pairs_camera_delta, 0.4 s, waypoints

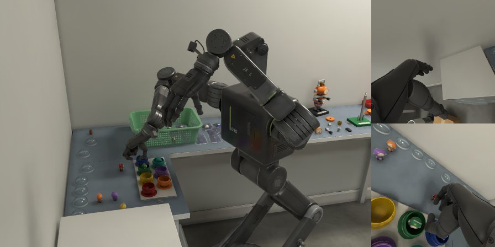R -226 168 1739, 0 91 42, -99 4 -9, 12, tips 18 28 106, 17 66 108, 7 44 72, -10 41 61, -22 40 55. L -7 -22 1081, -1 91 42, 84 -23 49, 96, tips 15 12 123, 21 -106 124, 4 -106 125, -13 -107 122, -28 -104 102. Base. Camera 952, 0 -91 -42

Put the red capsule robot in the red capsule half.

R: position x=-70 y=+10 z=+24 rotation rx=+0.0 ry=+2.3 rz=+0.8 grip=+1 thumb thumb_x=+0 thumb_y=+0 thumb_z=+0 index index_x=+0 index_y=+0 index_z=+0 middle middle_x=+0 middle_y=+0 middle_z=+2 ring ring_x=+0 ring_y=+0 ring_z=+3 little little_x=+0 little_y=+0 little_z=+2 | L: position x=-1 y=+0 z=+0 rotation rx=-0.1 ry=+0.1 rz=-0.1 | base forward=+0 left=+0 turn_left=+0.0
